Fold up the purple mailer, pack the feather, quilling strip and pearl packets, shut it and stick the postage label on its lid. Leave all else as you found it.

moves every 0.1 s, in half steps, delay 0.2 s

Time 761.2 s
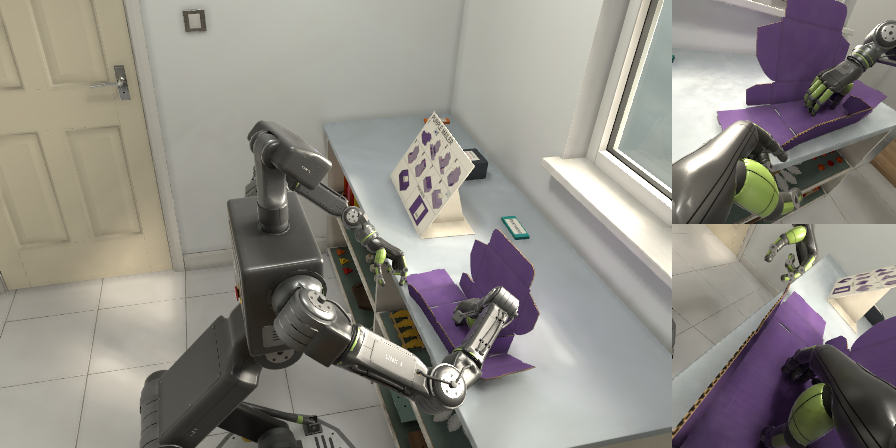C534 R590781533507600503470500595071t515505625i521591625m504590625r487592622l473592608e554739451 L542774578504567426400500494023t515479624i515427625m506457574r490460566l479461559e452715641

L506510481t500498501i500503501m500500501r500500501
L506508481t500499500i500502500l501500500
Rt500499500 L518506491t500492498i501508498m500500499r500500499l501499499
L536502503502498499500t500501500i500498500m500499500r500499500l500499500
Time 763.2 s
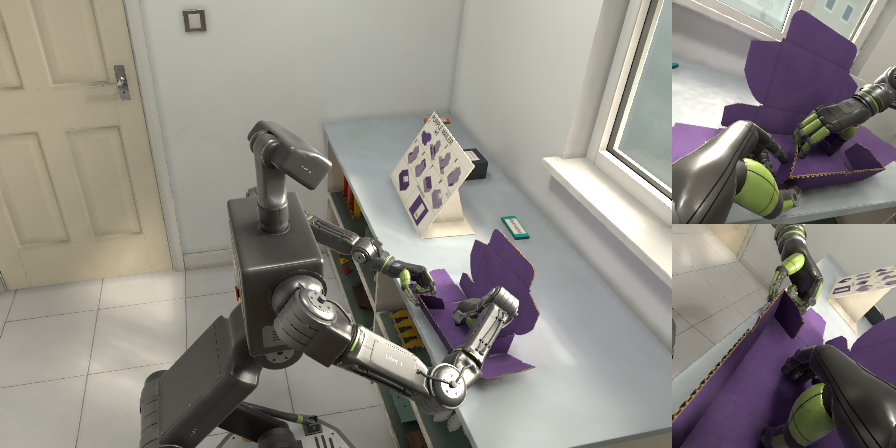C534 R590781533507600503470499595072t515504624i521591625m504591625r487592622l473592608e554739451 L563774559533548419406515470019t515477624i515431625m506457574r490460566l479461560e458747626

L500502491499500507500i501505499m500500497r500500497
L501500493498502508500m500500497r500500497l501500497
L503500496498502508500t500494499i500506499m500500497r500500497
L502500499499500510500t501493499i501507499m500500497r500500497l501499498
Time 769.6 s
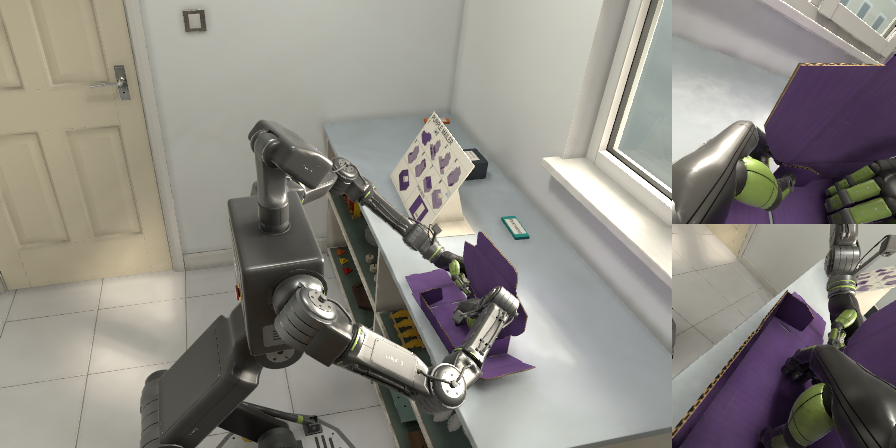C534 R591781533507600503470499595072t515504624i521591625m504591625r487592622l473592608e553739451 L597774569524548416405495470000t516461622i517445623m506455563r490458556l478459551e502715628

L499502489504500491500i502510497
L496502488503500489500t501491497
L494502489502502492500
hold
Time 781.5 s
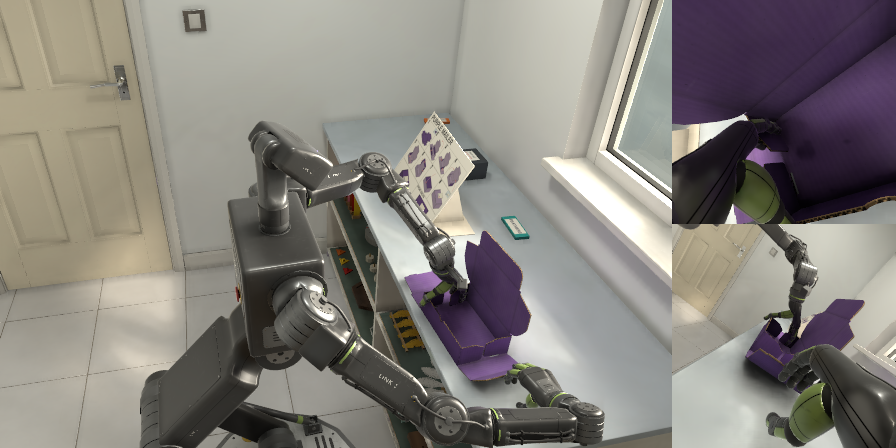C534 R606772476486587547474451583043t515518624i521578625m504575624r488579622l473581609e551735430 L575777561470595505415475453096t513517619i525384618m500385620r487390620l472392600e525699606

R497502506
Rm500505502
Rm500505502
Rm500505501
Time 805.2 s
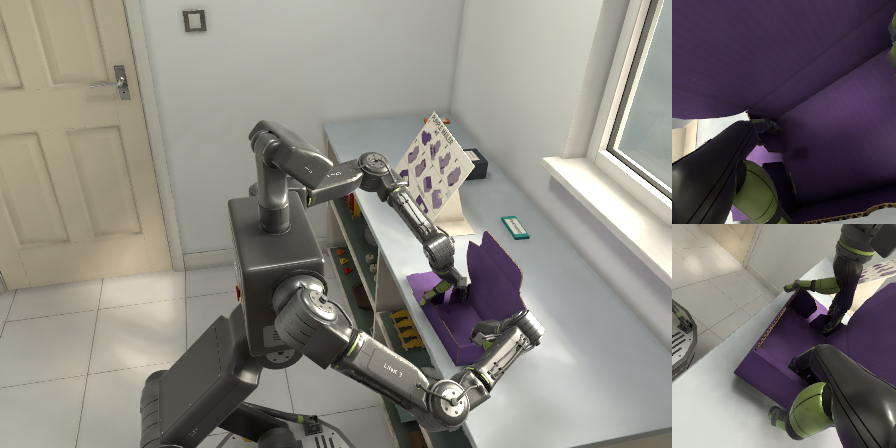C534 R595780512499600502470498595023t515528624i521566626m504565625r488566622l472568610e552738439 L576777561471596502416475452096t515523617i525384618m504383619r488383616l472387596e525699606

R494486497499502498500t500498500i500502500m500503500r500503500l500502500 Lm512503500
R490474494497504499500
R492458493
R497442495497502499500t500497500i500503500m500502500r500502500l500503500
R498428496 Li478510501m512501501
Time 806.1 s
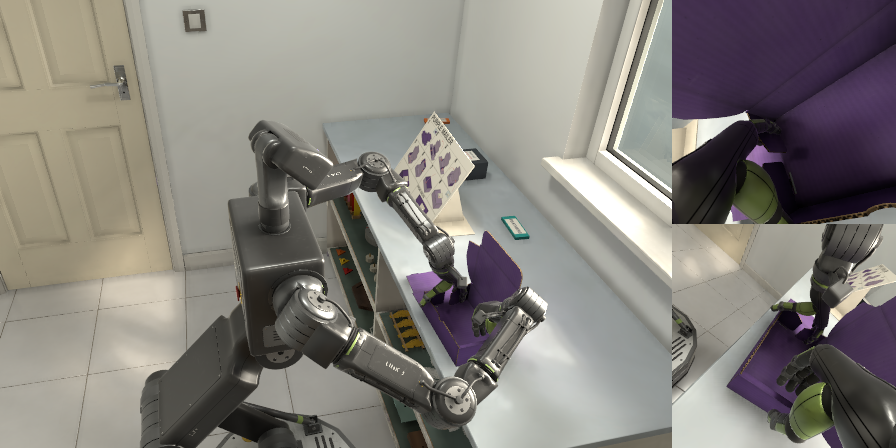C534 R594761510500600500472500596031t515524624i521570626m504569625r488570622l472573610e555732436 L576777561471596502416475452096t515523617i525384618m504382619r488383616l472387596e525699606

R501518493 Li478509501
R499524498
R499522498
R499514498
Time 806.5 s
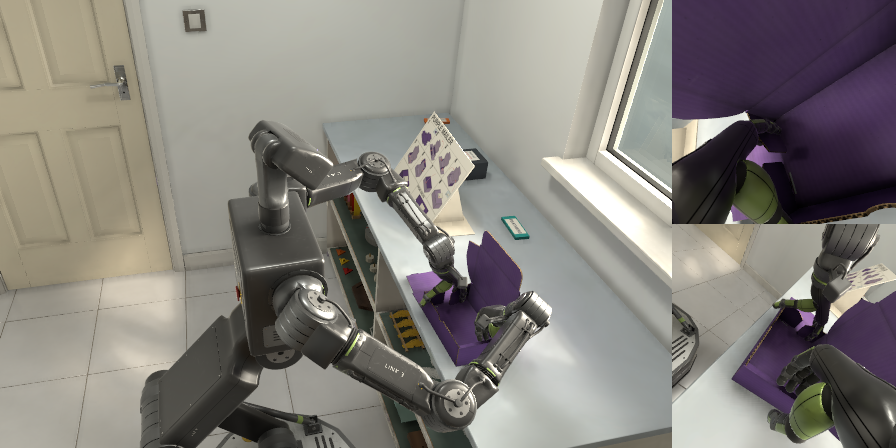C534 R595763507500600500472500596031t515524624i521570626m504569625r488570622l472573610e554731434 L576777561471596502416475452096t515523617i525384618m504383619r488383616l472387596e525699606

hold
R499514498m501501500
Li478510500
Ri500502501m501502500
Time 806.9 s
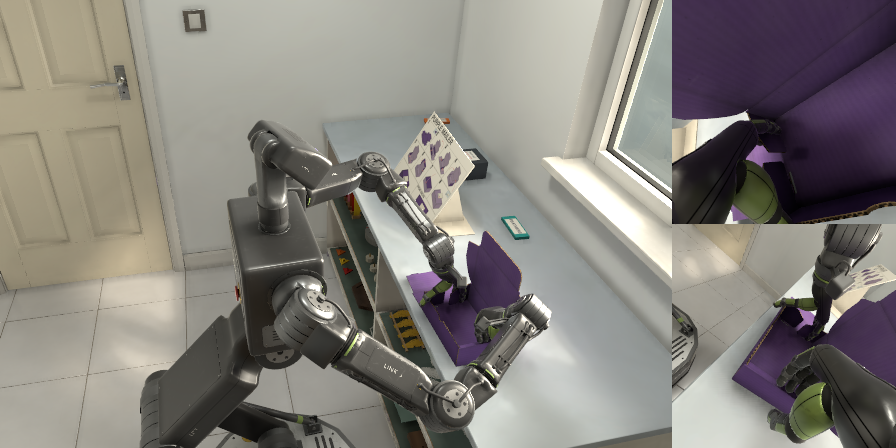C534 R595764507500600501472499596030t515524624i521569625m504569625r488570622l472573610e554732435 L576777561471596502416475453096t515523617i525384618m504383619r488383616l472387596e525700606

hold
R499510494m500502501
R497496486499502503500i500503501e499492485
R496482475501508506500t500498500i500505501m499503501r500502500l500502500
R506476460508522514500i500503500m499502500
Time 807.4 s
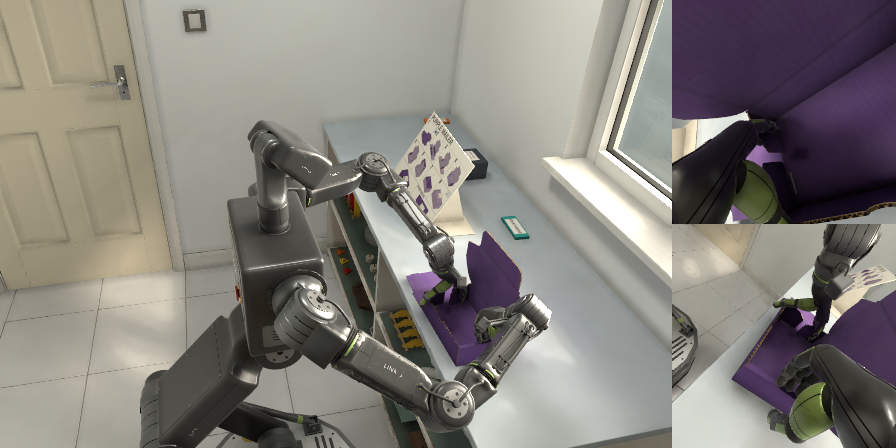C534 R595764507500600501472499596031t515524624i521569625m505570625r488570622l472573610e554732435 L576777561471596502416475453096t515523617i525384618m504383619r488383616l472387596e525700606

R520482448513536525500t500497500i500502499m500502499r500504500l500503500
R529490439514544531500 Li478509500
R530494438515546533500m500501500
R532494446518548533500
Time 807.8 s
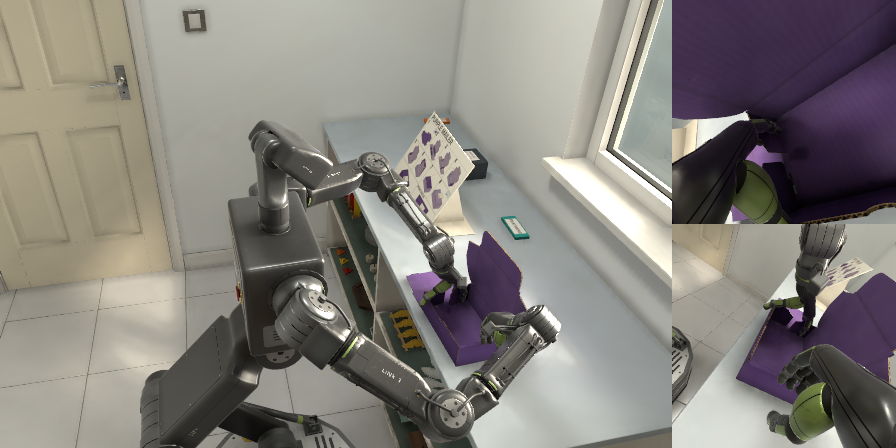C534 R596761499489599507488491599037t515522624i521573626m504573625r488573622l472575610e551731427 L576777561471596502416475453096t515523617i525384618m504383619r488383616l472387596e525700606

R535494460518548533500
R536494483518546533500 Lm512502500
R538494500518546533500
R540494510515548533500
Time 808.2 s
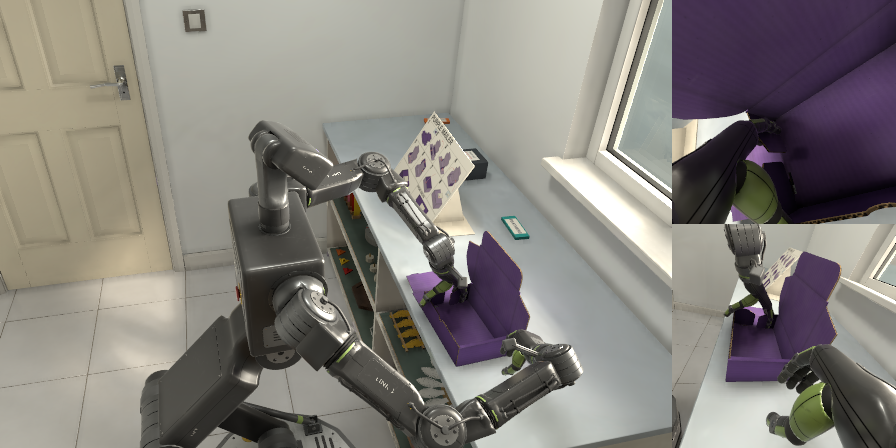C534 R603759488470591528527480594039t515520624i521574625m504574625r488575622l472576610e547733421 L576777561471596502416475452096t515523617i525384618m504383619r488383616l472387596e525700606

R539494513515548533500 Li478509501
R539494513517546532500
R538496511518548533500e491510496
R536496512518548533500e491508491
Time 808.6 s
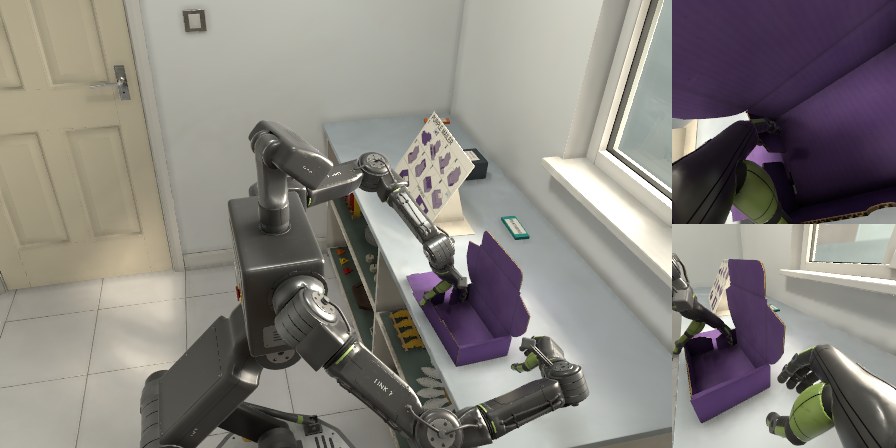C534 R612757490463577552564480575039t515520624i521574625m504574625r488575622l472576610e546735422 L576777561471596502416475453096t515523617i525384618m504383619r488383616l472387596e525700606

R536494512517546532500
R540498519515542528500
R544500531512536523500i500501500r500497500l500498500
R545502551508522514500t501506499i500498500m500498499
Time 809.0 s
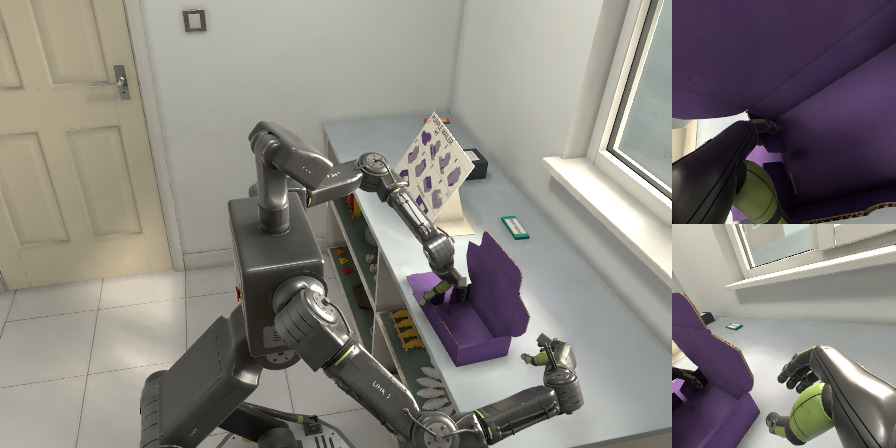C534 R621756493468559574589492545039t515520624i521574625m504574625r488575622l472576610e545737421 L576777561471596502416475453096t515523617i525384618m504383619r488383616l472387596e525700606

R538506566t500502500m500497500
R513506575t501508499i500497500m500498500
R489506567t500498500i500499500
R466504534 Li478509500
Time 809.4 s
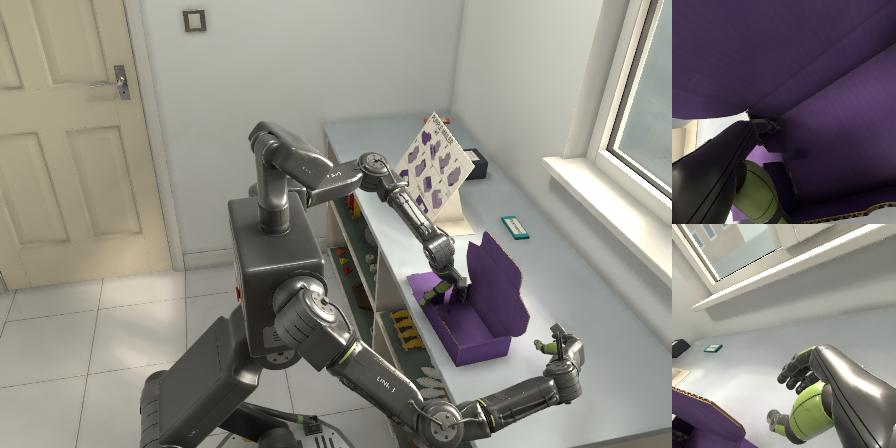C534 R631757504475550583596500529034t515524624i521572625m504572625r488572622l472574610e549738430 L576777561471596502416475452096t515523617i525384618m504383619r488383616l472387596e525700606

R451500501500502500500t500496501
R445498486
R443498492e472502452
R445498503t500499500
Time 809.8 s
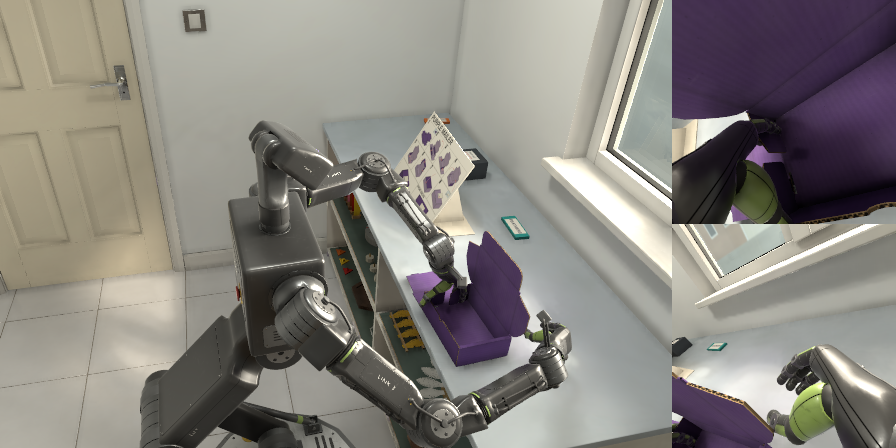C534 R625758512476550583596500528034t515523624i521571625m504572625r488572622l472574610e547741429 L576777561471596502415475453096t515523617i525384618m504383619r488383616l472387596e525700606

R449492516
R461484528 Lm509503501
R474476537t500502500i500497500m500497500r500497500l501497500 Lt502500500i487495495m508507502
R485476535t501506499i500498500m500498500 Li491490495m507509504
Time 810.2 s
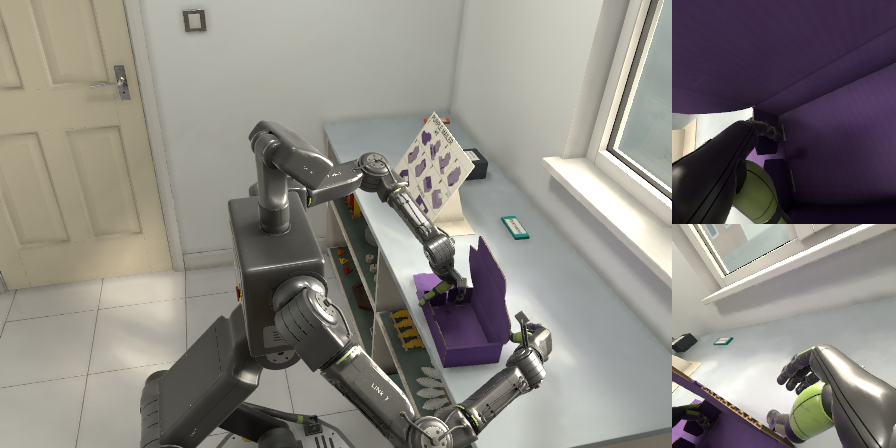C534 R613757512476550583596500528034t515523624i521571625m504572625r488572622l472574610e541741420 L576777561469595503415474453096t514523617i515396622m509379617r488383616l472387596e525700606

R490480533t502514497i500494499m500496499r500495500l500495500 Lt503500500i493487494m506511504
R495486525t502521494i499490498m500494498 Li495485493m505512505
R501490518t502518494i499490497m500494498r500496500l500496500 Li496483492m504514506
R502492512t501514495i500491498m500494499r500497500l500496500 Li497480491m503515507
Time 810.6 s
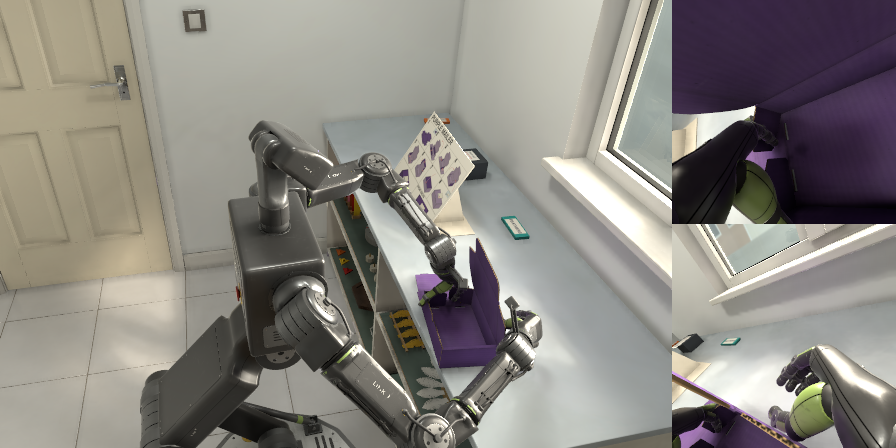C534 R610753520476550583596500528023t515530623i521568625m504569625r488568622l473571610e543740422 L575777561468595504416474453096t514523617i511397622m510377616r488383616l472387596e525700606

R503494510t500505499i500495499r500496500l500496500 Li499478490m502516507
R504496507t500505499i500495499m500496500r500496500l500496500 Li500476488m501517507
R504496507t500499501i500498500m500498500r500496500l500496500 Lt502500501i501474487m501519508
R505498509t498488506i500503503m500499502r500496500l500496500 Li502473486m500520508
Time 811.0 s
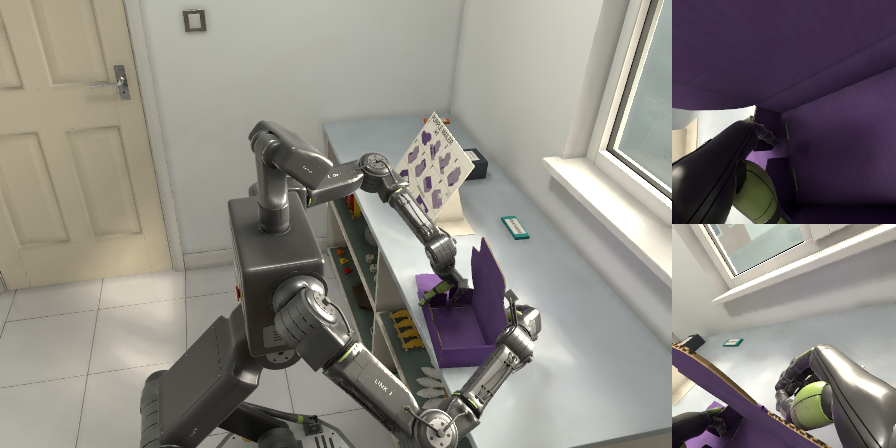C534 R610752523476550583596500528000t517548618i521558623m504562623r488564622l472565610e544740424 L575777561468595504416473453096t515523617i511396622m509377616r488383616l472387596e526699605

R504498507t498489506i500502502m500499502r500495500l500494500 Li502472485m500520508
R502498508t499494504i500499501m500498501r500495500l500494500 Lt502498501i501471483m500520507
Rt500501501i500496500m500496500r500495500l501494500 Lt503498501i500471483m500519507
R498498505t500504500i500496500m500495500r500495500l501495499 Li499472482m501518506
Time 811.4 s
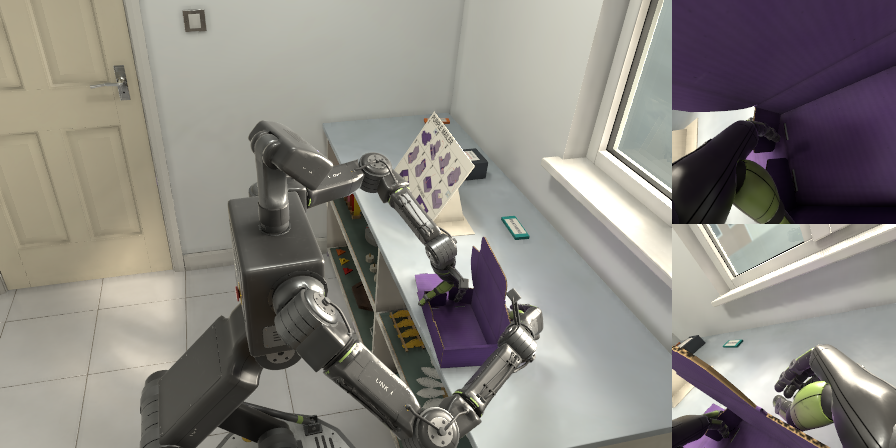C534 R611751523475550583596500528006t515539623i521560625m504560625r488558622l472560610e545740425 L576777561468595504416473453096t514524617i518391621m506380618r488383616l472387596e526699605

Rt500504500i500496500m500495500 Li497474482m502517506
Rt500504500i500495500m500495500l500499500
Rt500495500i500502500m500504500r500506500l499507500 Lt502498500m503512504
R499498498m500505500l500506500 Lm504510503
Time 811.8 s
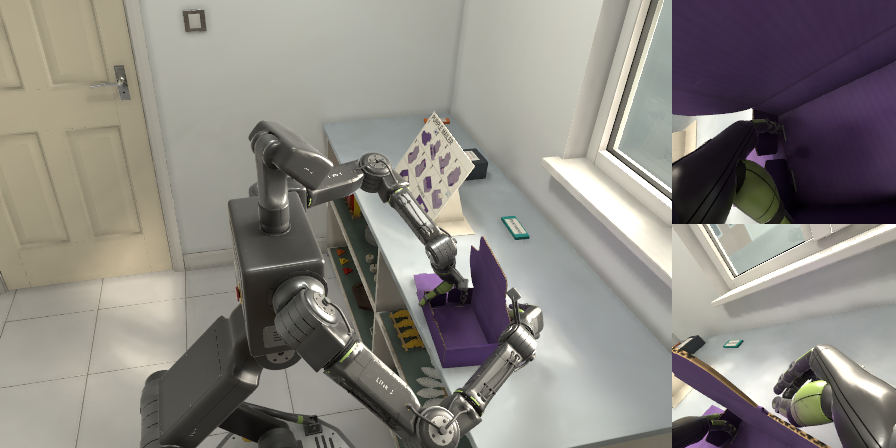C534 R612751524475550583596500528000t515541624i521556625m504554625r488552622l473553609e545740426 L576777560468595504415473454096t515523617i526382618m503387620r488383616l472387596e526699605

R498498492t500493500i500504500m500505500r500506500l500506500 Li489493493m504502501
R497498486t500492500i500504500m500504500r500505500l500505500 Lt501500500i488501500m503497500
R497498486t500491500i500505500m500505500r500506500l500506500 Li487505503m502494499
R498498488t500491500m500505500l500505500 Li487509505m502492497
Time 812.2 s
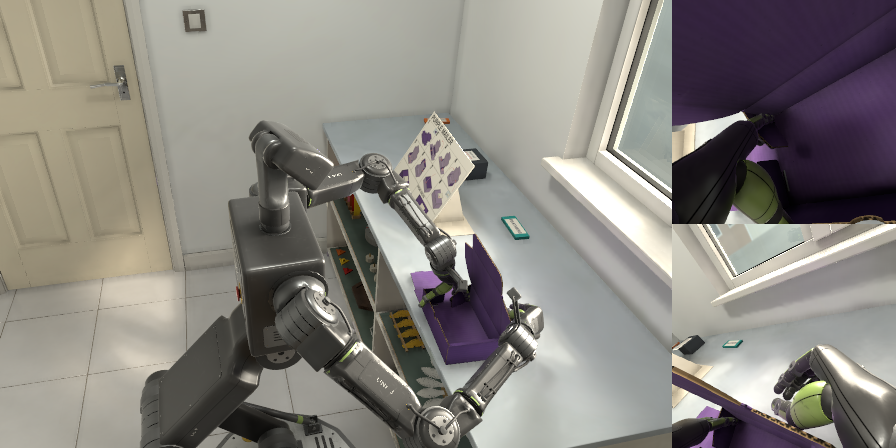C534 R612751523475550583596500528005t515537624i521558625m504557625r488558622l472559609e545740425 L575778560467594505415473455096t516522617i526364605m504397624r488383616l472387596e526700605

R499498489t500490499i500505500m500506500r500505500l500506500 Lt502499501i487513508m503490497
R499498489i500504500m500504500 Lt504499501i488516509m503489496
R498498488t500491500i500505500m500505500r500505500l500505500 Lt505498501i488520511m503489496
R499498482 Li488524513m502488496
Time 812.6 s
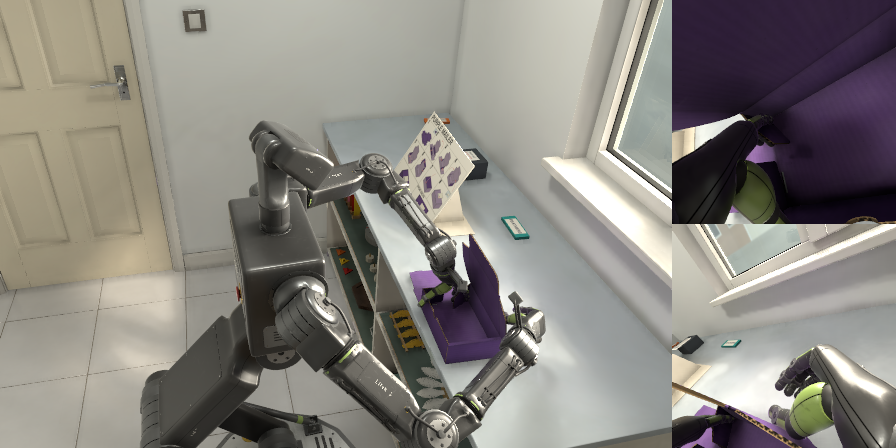C534 R612751520476550583596500528020t515528624i521563625m504564625r488564622l472566609e544740423 L575778560467594505415473455096t514524616i523365606m504392622r488383616l472387596e526700605

R503498476t499491501i500504500m500504500r500504500l500504500 Lt502497501i491517509m501494499r500503502l500502502
R507500467m500502500 Lt500494503i496515509m500498500r500504503l500503503
R511500458 Lt500492503i497514508m500499500
R515498449t499497500 Li497513508m500499500
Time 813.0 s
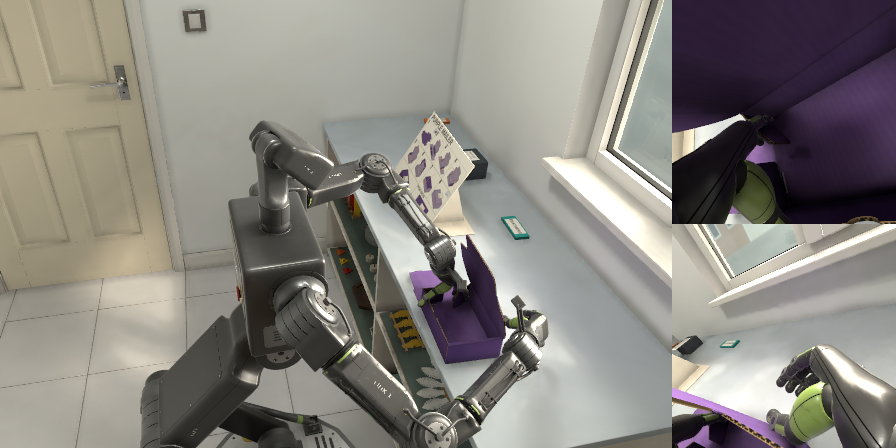C534 R613751516476550583596500528031t516522624i521568625m504569625r488569622l472571609e543739421 L575778560468595504415473455096t515525616i523367607m504389621r488384616l472387596e525700606

R514498447
R507498467t499500500 Lm501499500
Rt499501501
Rt499502501
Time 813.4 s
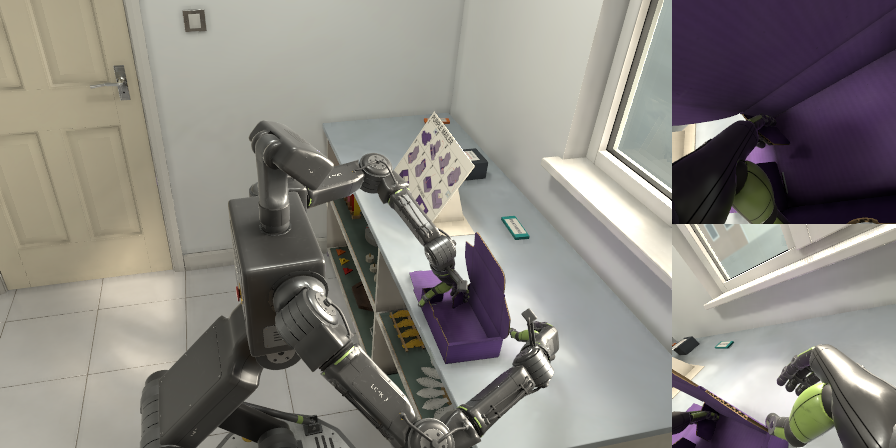C534 R616751505476550583596500528036t515519624i521570625m504570625r488571622l472573609e541738418 L575778560468595505415473454096t514523616i526371609m503389622r488387618l472391599e526700605

Rt500502501 Lt502497502
Rt500502500
hold
Rt501501500
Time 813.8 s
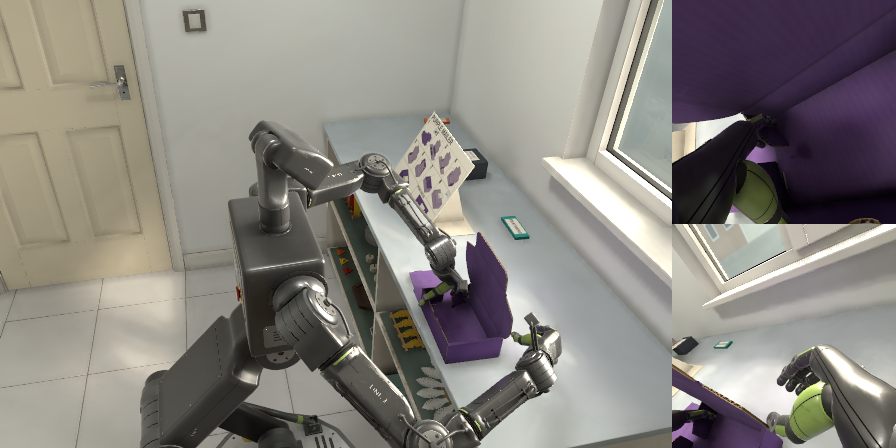C534 R616751504476550583596500528034t514521625i521570625m504570625r488571622l472573609e541738417 L575778561468594505415473454096t513520618i526372610m503390622r488387618l472391599e526700605

R497496504t501501500 Lt503499501i495508505
Lt503500500m501498499
hold
R499498503 Lt502500500
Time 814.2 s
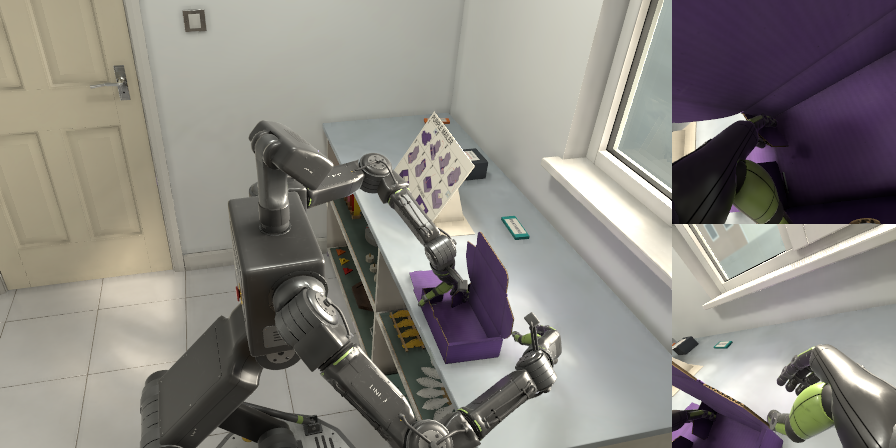C534 R616751504476550583596500528031t514524625i521570625m504570625r488571622l472573609e541738417 L575777561467594505415473454096t513521617i526372610m503389622r488387618l472391599e526700605

Li495507504m502498499
Lt502501499
R497498499 Lt502501500
R499498478500498500500 Lt502499501i495508505
